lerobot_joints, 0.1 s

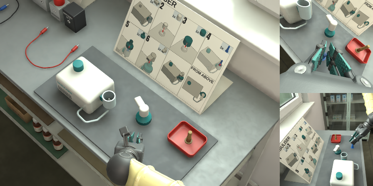R joints 114 43 64 138 44 57 86, 635 -18 81, 66 34 -67, 46 -89 0, 12. Torso joints 428. Camera 82 -449 1366, 45 34 -82, 61 -79 1
{"j1.pos": 114.3, "j2.pos": 42.9, "j3.pos": 64.0, "j4.pos": 137.6, "j5.pos": 44.4, "j6.pos": 57.2, "j7.pos": 86.2, "grip.pos": 10, "t1.pos": 428.3}

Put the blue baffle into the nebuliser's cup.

{"j1.pos": 115.0, "j2.pos": 42.8, "j3.pos": 64.2, "j4.pos": 137.7, "j5.pos": 45.2, "j6.pos": 57.2, "j7.pos": 86.0, "grip.pos": 0, "t1.pos": 428.4}
